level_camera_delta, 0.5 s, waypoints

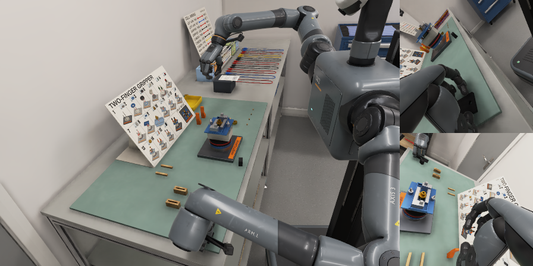R 19 408 1038, 0 100 0, -75 0 -66, 11, tips 17 27 108, 26 65 109, 6 44 75, -13 41 66. L -42 648 437, -11 99 8, -27 5 -96, 17, tips 17 -22 108, 26 -68 109, 6 -44 71, -13 -41 63. Base. Camera 660, -5 55 83, 100 9 0

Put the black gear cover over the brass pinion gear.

R500500500500500500501t500500500i499500500m500500500r500500499 L500494500500500500485t501492497i499510496m500500497r500499497 B500500500
